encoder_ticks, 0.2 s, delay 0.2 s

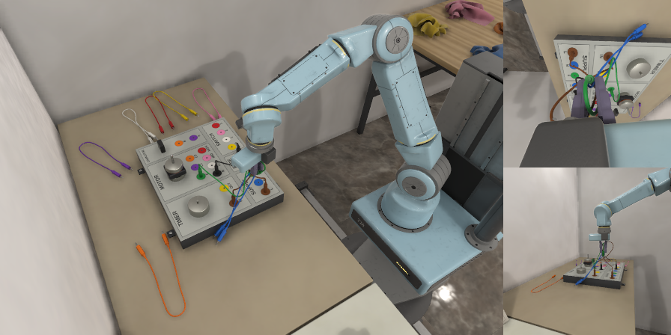R joints 69 27 60 102 -50 77 -126, 472 -205 201, 1 -5 -100, 97 25 -1, 11. Torso joints 428. Base. Camera 795 353 918, -32 -59 -74, -87 49 -2
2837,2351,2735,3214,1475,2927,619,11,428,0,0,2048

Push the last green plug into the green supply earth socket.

2911,2407,2734,3137,1539,3029,578,0,427,0,0,2048
